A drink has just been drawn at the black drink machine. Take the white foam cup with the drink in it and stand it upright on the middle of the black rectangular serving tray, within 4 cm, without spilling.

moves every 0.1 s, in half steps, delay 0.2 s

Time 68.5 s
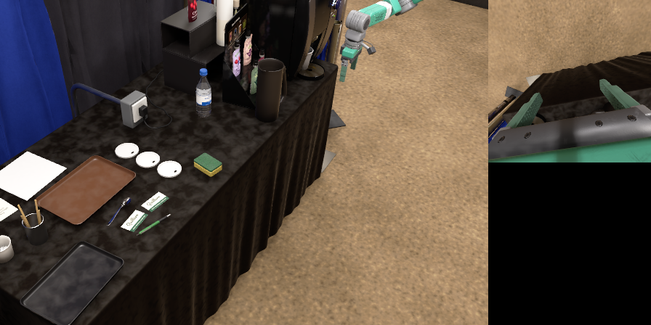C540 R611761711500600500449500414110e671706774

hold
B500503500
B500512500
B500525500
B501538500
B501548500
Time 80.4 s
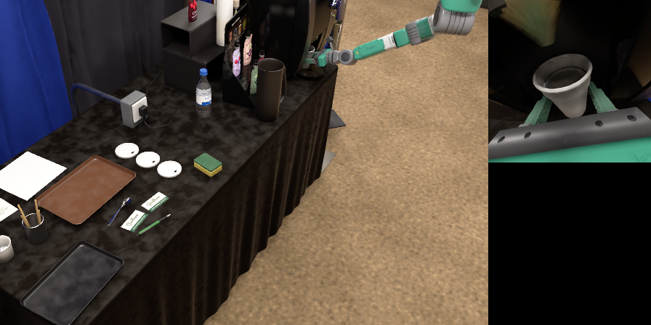C540 R581796810419531550552500585066e692727748

R583494447e593488484
R588494443e595482480
R590492444
R588492440
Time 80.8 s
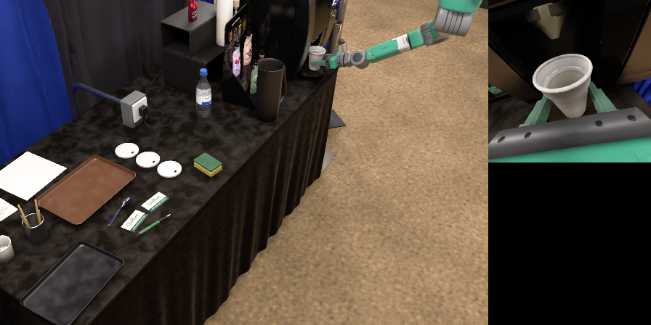C540 R596795800419531550553500585067e711725745

R575492437
R556494435
R530492434
R506492432
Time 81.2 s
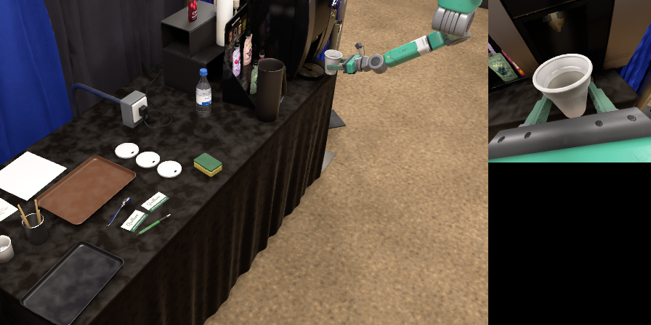C540 R613793788419531550553500585067e727722739

R491494442
R483496455
R485496471
R489498483
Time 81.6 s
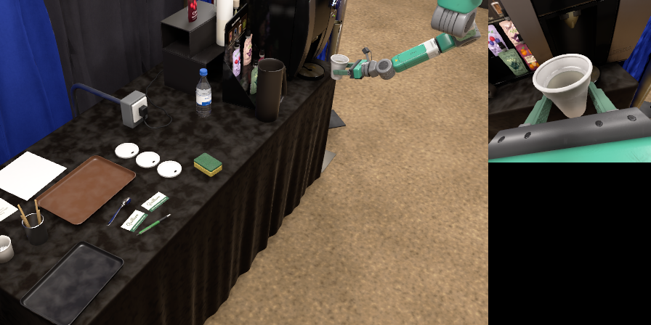C540 R614792776419530550553500585067e730722737

hold
hold
hold
hold
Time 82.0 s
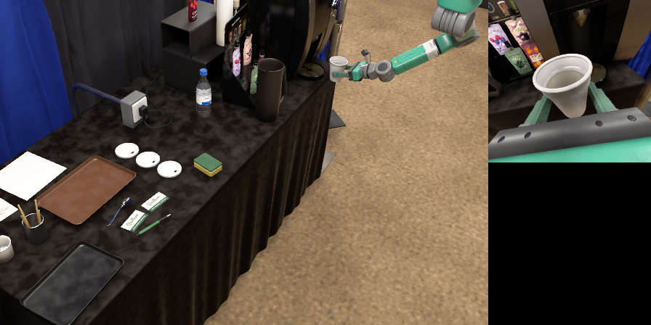C540 R613792773419530550552500585067e729722737

hold
hold
B500505500
B500511500
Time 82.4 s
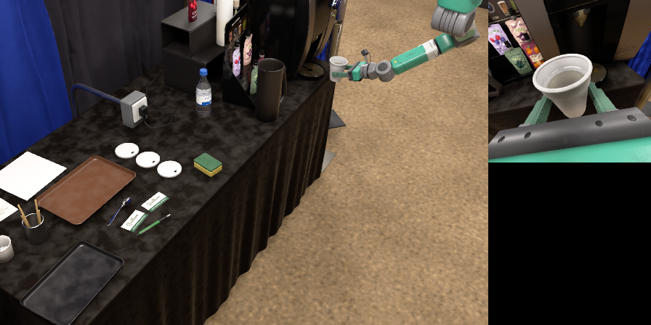C540 R613792773419530550552500585067e729722737

B500517500
B501523500
R499498498 B501529500
B500535500
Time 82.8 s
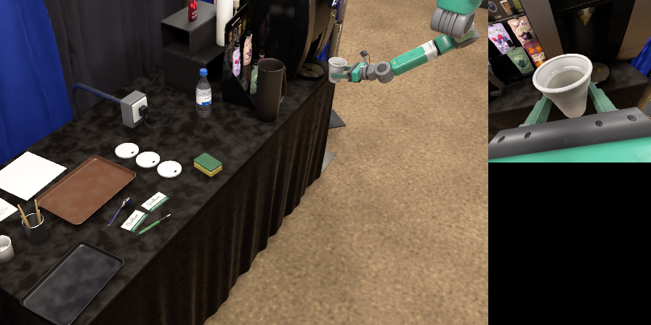C540 R610792768419530550552500585067e726722732

B500540499
B501545499
B501549500
B501554500
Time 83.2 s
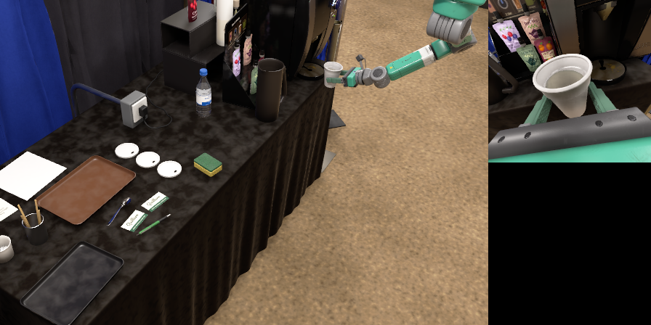C540 R602792755419530550552500585067e718722718

B501558499
B501561499
R500500500 B501564500
B501568500
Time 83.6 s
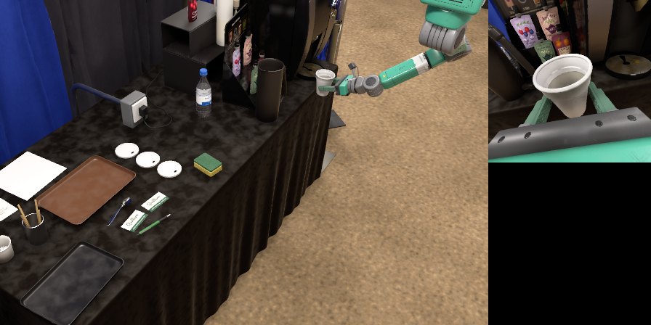C540 R590792736419530550552500585067e705722697

B501571499
B501574499
B501575499
B501575500
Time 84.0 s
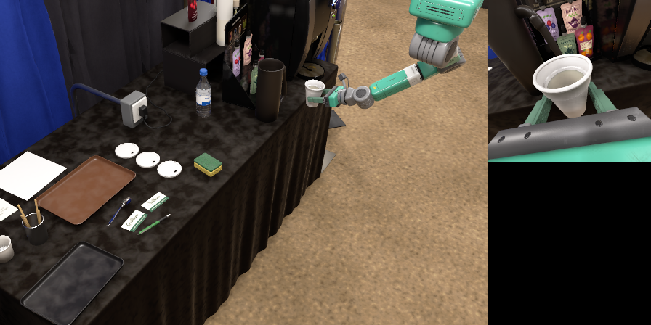C540 R575792712419530550553500585067e690722672

B501576500
B501577499
B501577499
B500575499
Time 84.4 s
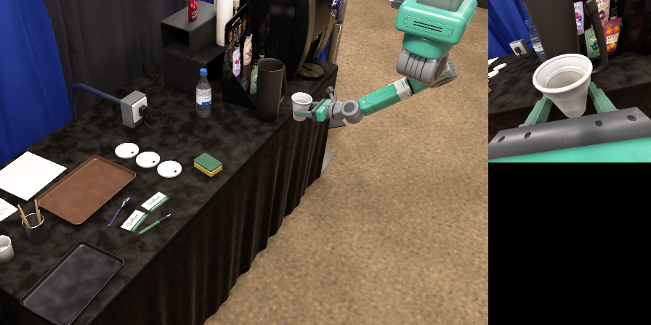C540 R559792684419530550553500585067e673722644

B500574500
B501572500
B501571500
B501569499
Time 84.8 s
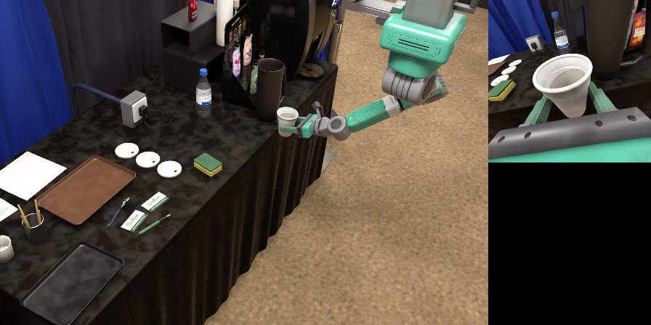C540 R542792657419530550553500585067e657722618

B501565499
B500562499
B500558500
B501555500
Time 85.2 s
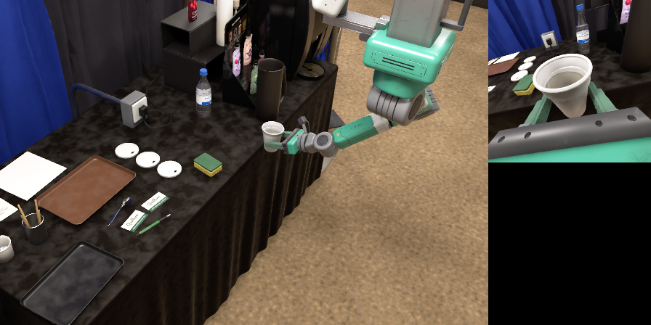C540 R527792633419530551553500585067e642722594

B501550500
B500545499
B500539499
B500535500
